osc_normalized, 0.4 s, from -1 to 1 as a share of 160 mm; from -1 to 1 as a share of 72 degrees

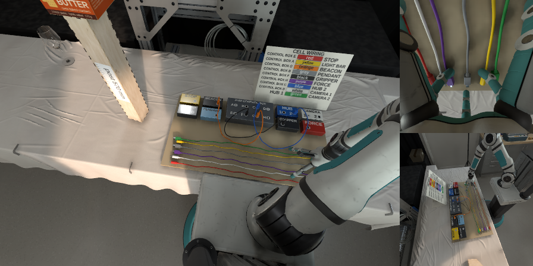R 359 -284 31, 0 -7 -100, 59 -81 5, 143, tips 0 -118 127, 112 -36 129, 20 27 146, -51 69 147, -32 -11 146. Base. Camera 5 196 870, 46 8 -88, 17 -99 0

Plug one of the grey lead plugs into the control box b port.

[-0.002, -0.002, 0.040, 0.000, 0.000, 0.000, -0.81, 0.000, 0.000, 0.000, 0.000, 0.000, 0.000, 0.000, 0.000, 0.000, 0.000, 0.000, 0.000, 0.000, 0.000, 0.000, 0.000, 0.000, 0.000]
